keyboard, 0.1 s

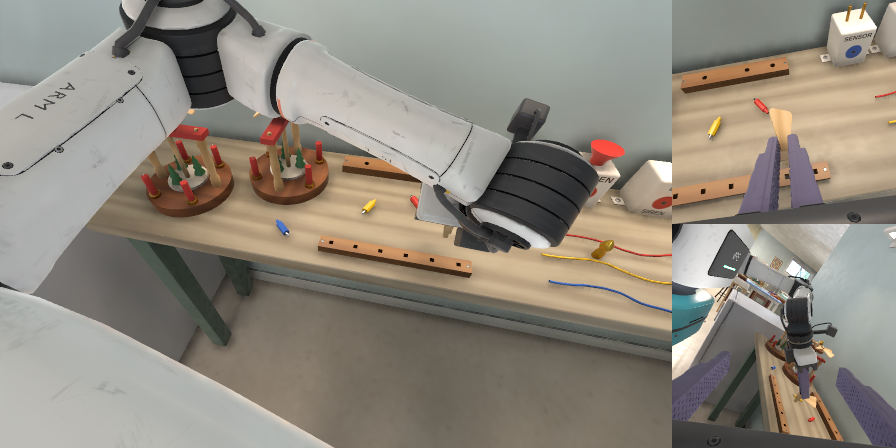R 360 202 41, -87 7 48, 41 -43 80, 128. L 180 346 321, 17 76 63, 97 0 -25, 11. Base. Head 24 49. Camera 465, 0 75 66, 100 0 0

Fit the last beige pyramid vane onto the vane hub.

L> a20 r14 w8 e1 x11
